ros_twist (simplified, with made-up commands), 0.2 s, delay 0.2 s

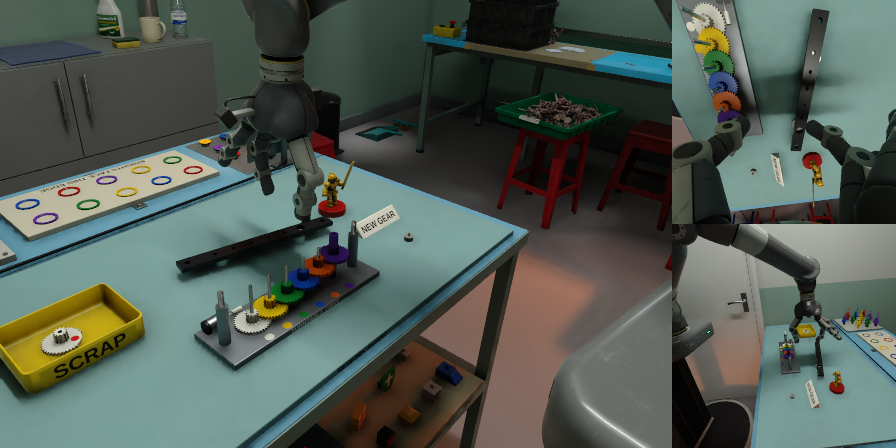R 657 75 139, 5 0 -100, 100 0 5, 72, tips 0 -56 176, 30 124 157, 0 39 178, -30 123 158. Base. Camera 34 471 493, 68 -55 -49, -62 -79 3

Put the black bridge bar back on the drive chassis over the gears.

twist: {linear: {x: 0.071, y: 0.022, z: -0.096}, angular: {x: 0.00, y: 0.05, z: -0.14}}
gripper: {position: 0.047}
thumb: {thumb_x: 0.000, thumb_y: 0.036, thumb_z: 0.000}
index: {index_x: 0.000, index_y: 0.000, index_z: 0.000}
middle: {middle_x: 0.000, middle_y: -0.006, middle_z: 0.000}
ring: {ring_x: 0.000, ring_y: 0.000, ring_z: 0.000}
cmd_vel: {linear: {x: 0.000, y: 0.000}, angular: {z: 0.00}}
